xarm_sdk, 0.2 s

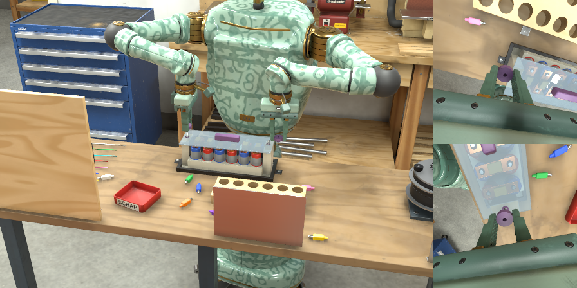R 400 -111 143, 0 0 -100, 98 21 0, 27. L 365 190 149, 1 1 -100, 27 -96 -1, 25. Base. Camera 1737 624 917, -79 -37 -49, -42 91 -1
right.set_servo_cartesian([399.5, -111.2, 143.0, 179.8, 0.2, 102.3])
right.set_gripper_position(208)
left.set_servo_cartesian([365.0, 189.8, 149.1, -179.5, -0.5, 15.9])
left.set_gripper_position(195)
base.move(0.0, 0.0, 0.0)

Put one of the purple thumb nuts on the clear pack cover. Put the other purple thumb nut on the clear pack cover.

right.set_servo_cartesian([399.7, -111.5, 142.8, 179.8, 0.2, 102.3])
right.set_gripper_position(0)
left.set_servo_cartesian([343.6, 153.5, 142.6, -180.0, 0.0, -1.1])
left.set_gripper_position(0)
base.move(-0.1, 0.2, 0.0)
